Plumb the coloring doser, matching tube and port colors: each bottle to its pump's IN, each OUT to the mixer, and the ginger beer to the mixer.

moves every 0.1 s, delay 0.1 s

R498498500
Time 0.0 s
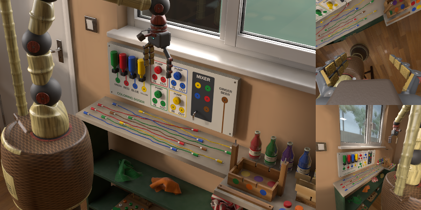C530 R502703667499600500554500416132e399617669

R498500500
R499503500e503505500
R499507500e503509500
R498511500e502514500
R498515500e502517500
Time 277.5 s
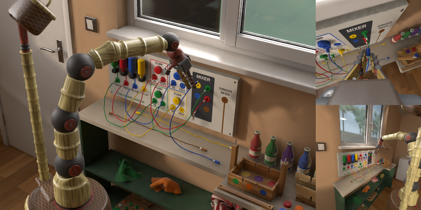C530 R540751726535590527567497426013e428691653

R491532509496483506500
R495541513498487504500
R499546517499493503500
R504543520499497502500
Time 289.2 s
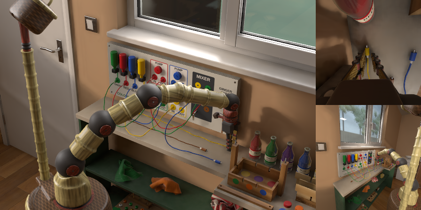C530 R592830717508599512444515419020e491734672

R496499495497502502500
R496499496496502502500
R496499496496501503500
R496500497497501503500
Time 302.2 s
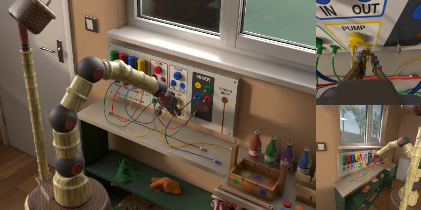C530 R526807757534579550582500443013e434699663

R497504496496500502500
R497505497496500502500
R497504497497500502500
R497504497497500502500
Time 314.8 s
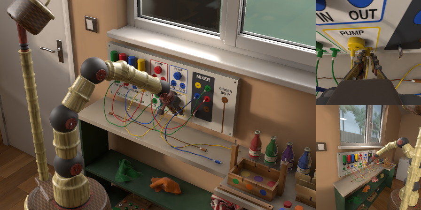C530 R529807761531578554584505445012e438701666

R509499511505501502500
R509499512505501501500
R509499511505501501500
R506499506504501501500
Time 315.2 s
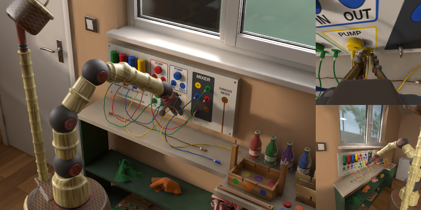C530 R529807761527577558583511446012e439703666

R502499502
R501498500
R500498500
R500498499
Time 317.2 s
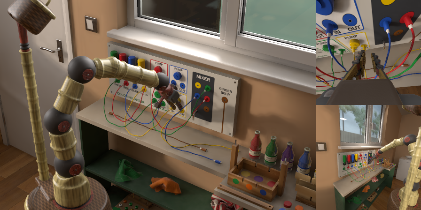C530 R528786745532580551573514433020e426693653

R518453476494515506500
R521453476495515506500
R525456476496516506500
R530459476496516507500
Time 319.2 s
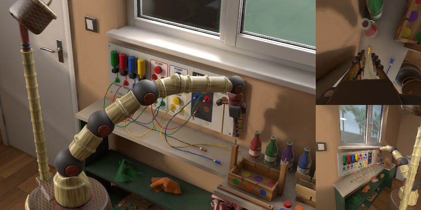C530 R601807708512599512461516409020e492731668

R511535500502512504500
R504525501502508502500
R500514502501505501500
R499505501
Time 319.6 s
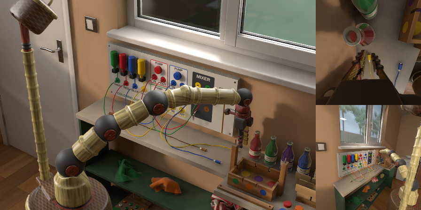C530 R604820708508599513449516416020e498740668

R498500501
hold
hold
hold
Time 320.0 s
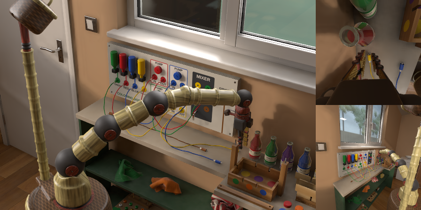C530 R604820708508599513448516416020e498740668

hold
R498498501
R497498501
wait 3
R491503505499498500500
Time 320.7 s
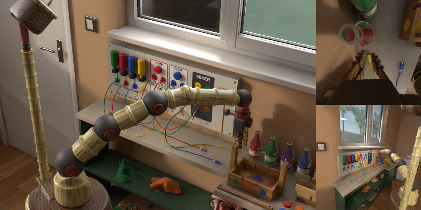C530 R604820709508599513448516416020e498740669

R484508509498495501500
R480511512498494501500
R482512511498495501500
R487514508499496500500
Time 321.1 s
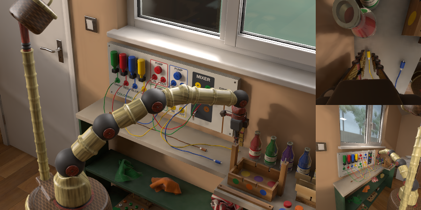C530 R598825712506599512454513412020e495737671

R494514504499498500500
R498509499499500501500
R498505497498501502500
R497501496497502501500
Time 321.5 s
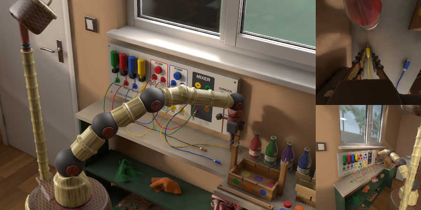C530 R596830714505599510456511411020e495739672

R496501496497502501500
hold
hold
hold
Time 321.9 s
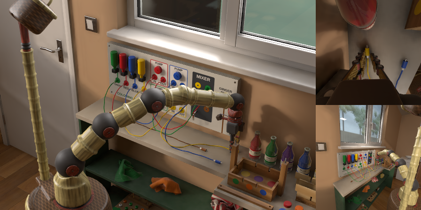C530 R595831712504600506454507412019e495739673

R499500500500500500491
hold
hold
hold
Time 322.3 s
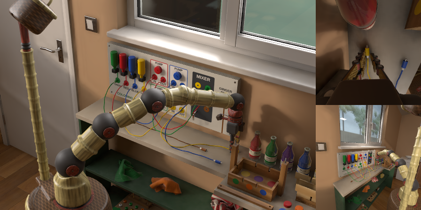C530 R595831712504600506454507412019e496740673

hold
hold
hold
hold
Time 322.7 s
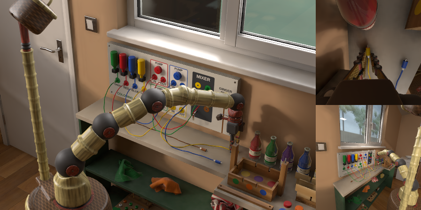C530 R595831712504600506454507412013e496740673

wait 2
R496490497
R493478493500499500500
R486465487500496499500
R479460481499493498500
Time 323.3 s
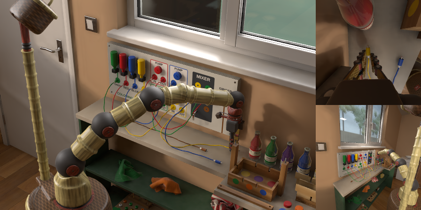C530 R592824710504600506456507410013e492733671

R471461476498489497500
R466465474498486497500
R463468473498484497500
R463469473498483496500
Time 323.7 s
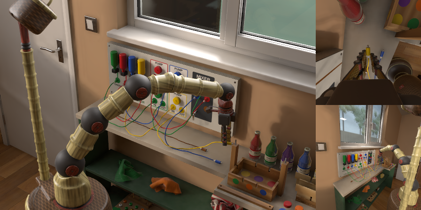C530 R579809699508600505475507404013e476715663

R463469473498483496500
R463468473498483497500
R463467475498483497500
R462467480498483496500
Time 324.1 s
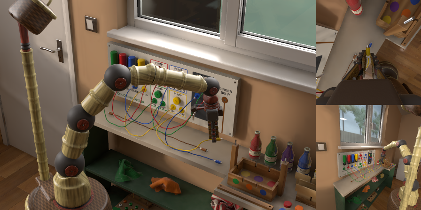C530 R563796687513599506501506400013e456701655

R462464492498482496500
R463462504499482496500
R466462517499482497500
R468462526500483497500
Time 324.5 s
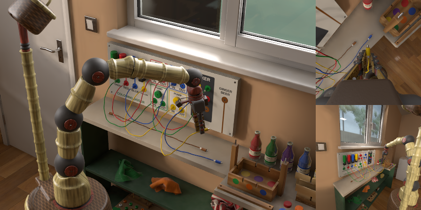C530 R547781688518598509527504404013e437693650

R470462530501483496500
R469463530501483496500
R472466532501483496500
R479471536501482496500
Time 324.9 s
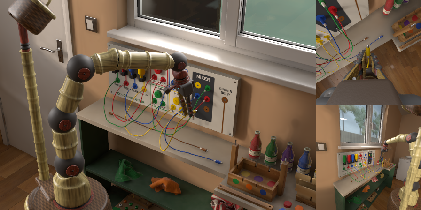C530 R535766701522596515551502414013e424690648

R490482543502482497500
R501493549503482497500
R509502551503482497500
R513506551503483497500
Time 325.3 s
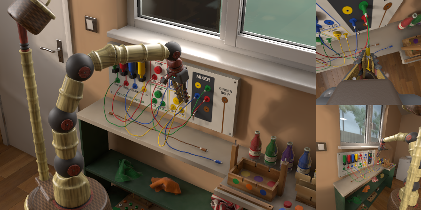C530 R534762721522595523572500431013e428691653

R515508547503486497500
R516509541503490497500
R515507530502494498500
R512506520
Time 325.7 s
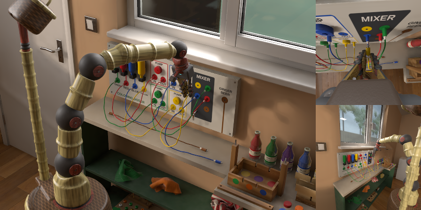C530 R540766739521594528582499443013e438695661

R507503509
hold
hold
R500498498501500500500
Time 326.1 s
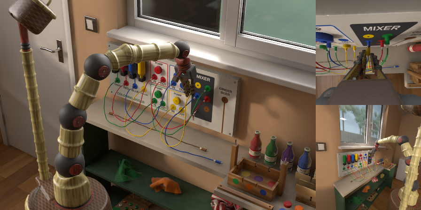C530 R542767742521593529582499443013e440696663

R500499499
hold
hold
hold
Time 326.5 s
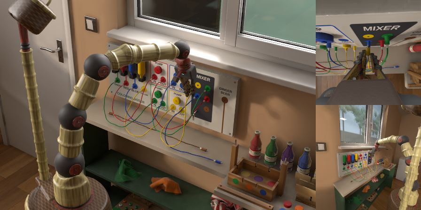C530 R542767742521593529582500443013e441696663

R500497497
hold
R500498497
hold
hold
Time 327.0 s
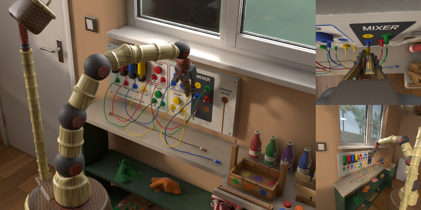C530 R542767741521593529582500443013e440696663

R500498499
R502498501
R505498506
R507497509
R507496509
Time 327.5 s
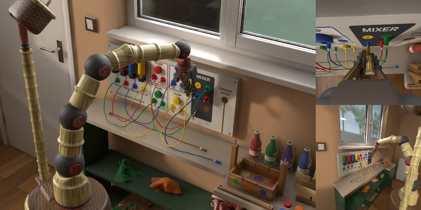C530 R544767743521593529582500443013e443697665

R505495507
R503495505
R503496503
R504496502501500500500
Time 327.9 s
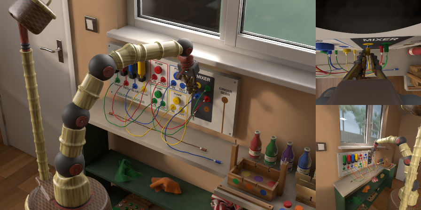C530 R546766746520594529582500443013e445698667

R504495502502500499500
R501494500503500498500
R500491499505501496500
R500488499507501495500
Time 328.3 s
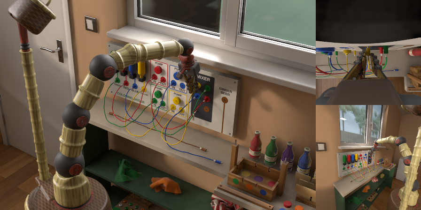C530 R546765747521593531582500443013e444697666

R500487499507500495500
R500490499506500496500
R500494500505500497500
R501498499
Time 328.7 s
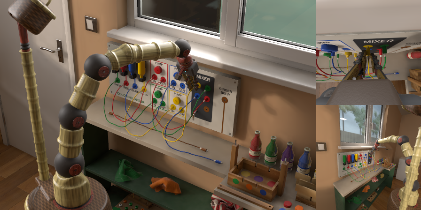C530 R546762747527588539582500443013e440695662

R501499499
R501500500
hold
hold
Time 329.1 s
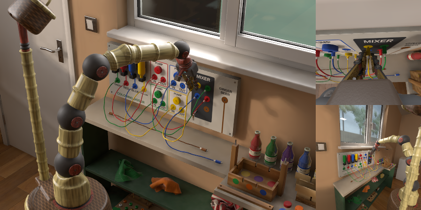C530 R546762747527587540582500443013e440695662

R501500500500501500493
R501500500500501500493
R501500499500500499493
hold
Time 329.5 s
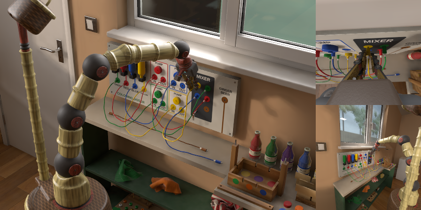C530 R546762747527588540582500443013e440695662

hold
hold
hold
hold
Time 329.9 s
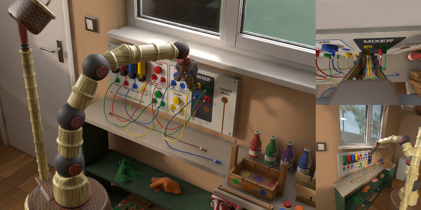C530 R546762747528587540582500443012e440695662

R501500499502500499500
R501500499506499498500
R502500500506499497500
R502499502502499497500
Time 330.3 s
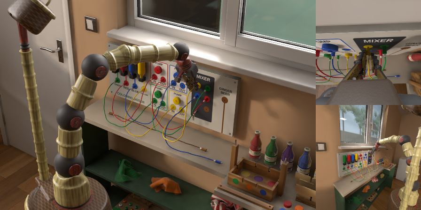C530 R546763747529585545583502445012e438695660

R503498504499500497500
R505498506499500497500
R506498508500500497500
R506499509501500496500
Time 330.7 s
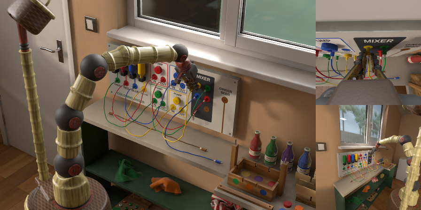C530 R547763747531585544584498445012e439695661

R506499509500501495500
R508499511500500495500
R509499512500500494500
R509500512501500493500
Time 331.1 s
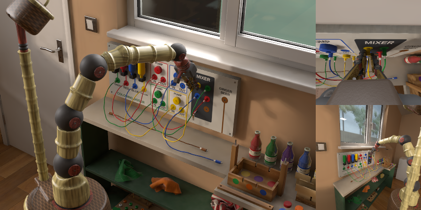C530 R547763748534584541583493445012e438695662

R507500509501500494500
R504500504
R502500501
R501499500
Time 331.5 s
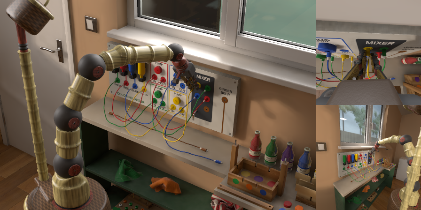C530 R547763748538583541583489445012e436694661

R500499500
hold
hold
hold
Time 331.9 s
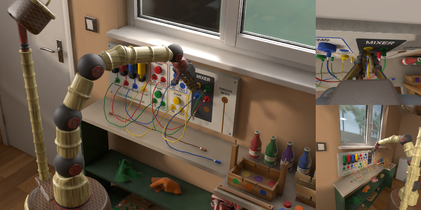C530 R547763748539582541583488445012e435694660

R501499500
R503499502501500500500
R505499505502500501500
R507499509504500503500
R510499512505500503500
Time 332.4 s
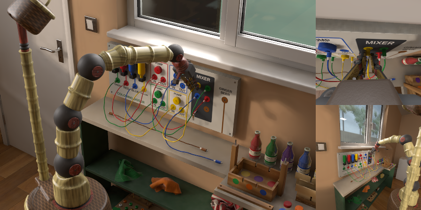C530 R547763748537583542583491445012e437695661

R510499512505500503500
R510499511505501503500
R506499507505501502500
R503499502
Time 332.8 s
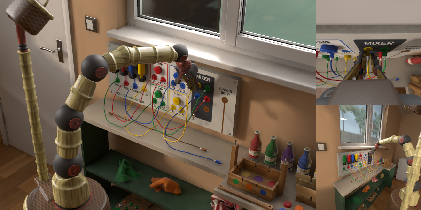C530 R547763748530584545584500445012e440696661

R501499500
R500499499
hold
hold
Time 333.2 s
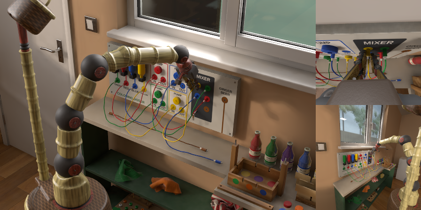C530 R547763748530583547584501445012e438695660

R501499500500500499510
R501499500500500499507
hold
hold
